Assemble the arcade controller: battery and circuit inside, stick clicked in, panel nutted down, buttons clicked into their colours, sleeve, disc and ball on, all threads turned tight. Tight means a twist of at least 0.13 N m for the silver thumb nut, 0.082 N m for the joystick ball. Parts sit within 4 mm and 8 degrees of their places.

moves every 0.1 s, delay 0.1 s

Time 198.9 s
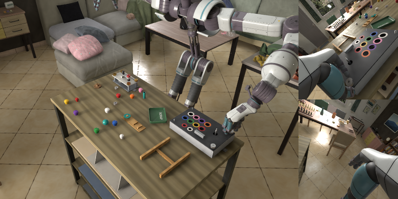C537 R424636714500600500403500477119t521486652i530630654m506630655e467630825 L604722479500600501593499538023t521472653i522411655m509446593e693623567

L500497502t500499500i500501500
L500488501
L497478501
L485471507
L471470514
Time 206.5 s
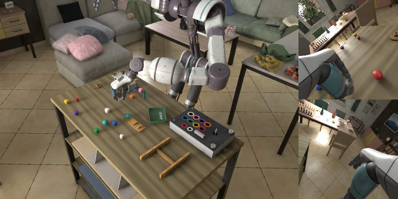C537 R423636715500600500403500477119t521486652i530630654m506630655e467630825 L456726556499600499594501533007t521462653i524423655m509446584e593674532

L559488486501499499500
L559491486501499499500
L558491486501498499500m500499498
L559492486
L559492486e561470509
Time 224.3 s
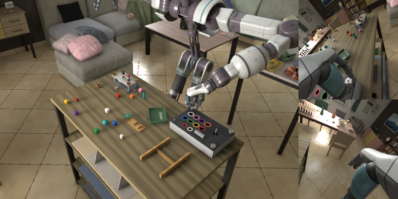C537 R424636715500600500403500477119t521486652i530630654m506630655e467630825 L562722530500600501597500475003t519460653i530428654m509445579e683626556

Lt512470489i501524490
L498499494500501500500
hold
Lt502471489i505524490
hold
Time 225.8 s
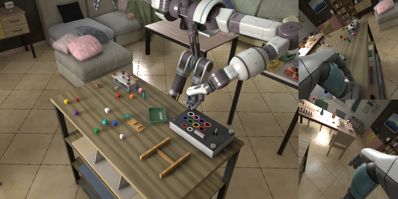C537 R424636715500600500403500477119t521486652i530630654m506630655e467630825 L562723531500600502594501467000t527456652i531436652m509444578e682627555

Li499519491
hold
hold
L497499492t498475490i500518492
L497498490498499500500t497481492i499513493m500501502
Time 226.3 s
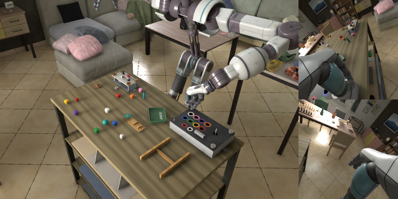C537 R424636715500600500403500477119t521486652i530630654m506630655e467630825 L562723531500600502594501467000t528452652i530439651m509444578e682627555

Lt494500498i498495500m500501507
L496498488t493517501i497477504m500501513
Lt492521502i496471506
Lt492522502i496469506m500500507
Lt493514501i496480502m500500503
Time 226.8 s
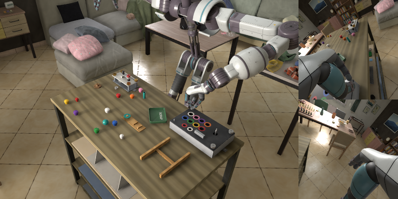C537 R424636716500600499403500477119t521486652i530630654m506630655e467630825 L561722529500600501595501468014t523466652i525418655m509446591e682627555

Lt499503501i497497500
Lt501497500i499505499
Lt502495500i500507499
hold
Li500502500
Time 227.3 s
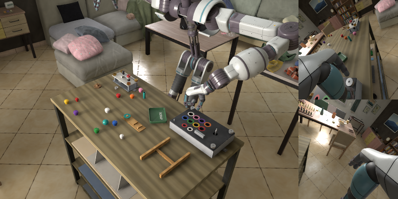C537 R424636715500600500403500477119t521486652i530630654m506630655e467630825 L561722529500600500595500468021t521471653i523413655m509446593e682627555

Lt500499500
hold
Lt500499500
hold
hold
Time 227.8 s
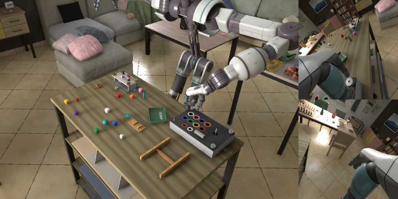C537 R424636715500600500403500477119t521486652i530630654m506630655e467630825 L561722528500600501595500468019t521469653i523414655m509446593e682627555

L501500501t500498500i500503500
L501500501500501499500t500496500i500505500
Li500505500
Lt500496500i501505500
Lt500497500i501505500
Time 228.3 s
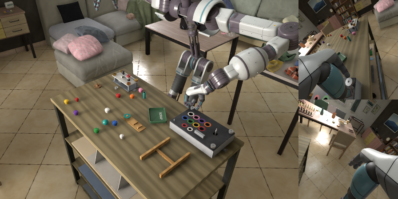C537 R424636715500600500403500477119t521486652i530630654m506630655e467630825 L561722529501600500594500467012t521465653i523419655m509446593e682627555

L500500500500501500500t500497500i501505500
L500500500500502500500t500497500i500502500
L500500500500503500500t500496500i500500499
L500500500500506500500t501491498i502512497m500500498
L500500500500510500500t502481494i504523492m500501496
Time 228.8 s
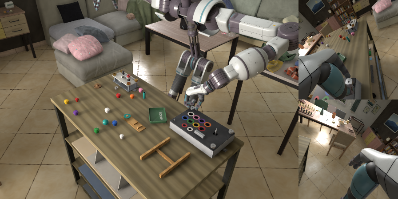C537 R424636715500600500403500477119t521486652i530630654m506630655e467630825 L561722529501600500593500463008t522462653i524422655m509446593e681628554

L500500500500513500500t503472489i506532487
L500500500500515500500m500500496
L500500499500517500500t503472490m500500496
L500500499501517500500i506530488m500500496
L500500499500517500500m500500496
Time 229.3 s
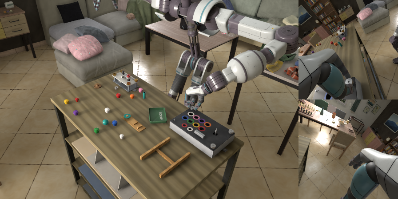C537 R424636715500600500403500477119t521486652i530630654m506630655e467630825 L561722529500600501580500440006t521461653i523424655m509446586e677632551

L500500499500516499500
L500500499500513499500m500500496
L500500499500508499500
L500500499500506500500t504472490m500500496
L500500499500505500500
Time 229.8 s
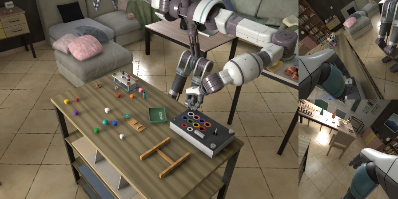C537 R424636715500600500403500477119t521486652i530630654m506630655e467630825 L561722529500600501567500425006t521461653i524424655m509446581e673635548

L500500499500506500500m500499498
L500500499500506499500
L500500499500510499500
L500500499500513500500
L500500499500510500500
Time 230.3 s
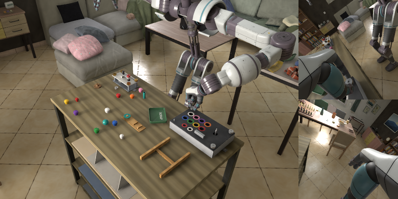C537 R424636715500600500403500477119t521486652i530630654m506630655e467630825 L561722529501600501555500416006t521461653i524424655m509445579e670637546

hold
hold
Lt503479493i504523492m500499500
L500500500500500500500t501493498i501508498m500499500
Lt500501500i499500500m500501500
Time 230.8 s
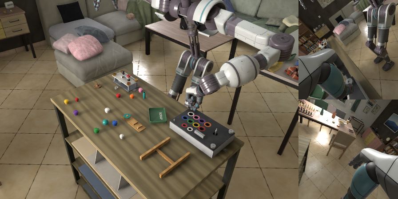C537 R424636715500600500403500477119t521486652i530630654m506630655e467630825 L561722529501600501551500414007t521461653i525423655m509444579e669638545

Li499500500m500501500
Li500499500
Lt500501500
Lt500503500i500498499
Lt500506500i499494499m500500504
Li499493499m500500507
Lt500503500i499496500m500501510
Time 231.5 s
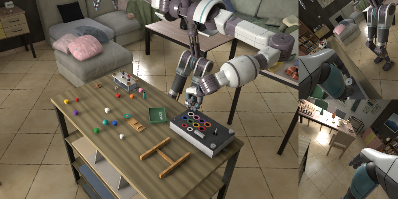C537 R424636715500600500403500477119t521486652i530630654m506630655e467630825 L561722529501600501551500414015t521467653i523418654m509445581e669638545

Lm500500509
Lm500500506
hold
Lm500500502
hold
hold
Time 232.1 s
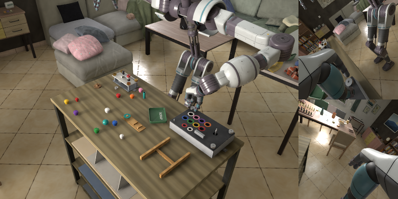C537 R424636715500600500403500477119t521486652i530630654m506630655e467630825 L561722529501600501551500414018t521469653i523415655m509446592e669638545

L500499500500495500500
L500499500500487500500
L501499500500472500500
L501499500500459500500
L501499500499456500500
L501499501499459501500
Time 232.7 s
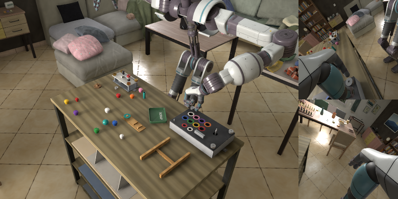C537 R424636715500600500403500477119t521486652i530630654m506630655e467630825 L561722529502600501577499436018t521469653i523415655m509446592e675633550

L500499501499464501500e521481520
L500500500500468501500
L499500500500471501500
L500499500499473501500
L500499501499474500500
